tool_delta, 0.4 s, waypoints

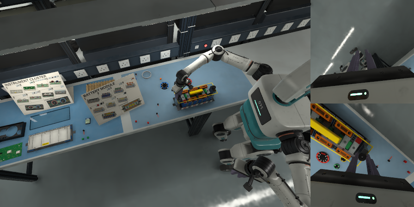R 151 1118 684, 0 100 0, -73 0 -69, 30. L 398 940 93, 0 100 0, -89 0 45, 22. Base. Camera 2004, -3 87 48, 100 3 0

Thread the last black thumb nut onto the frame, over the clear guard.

R499499502500501601489 L500501500500500499500 B500500500
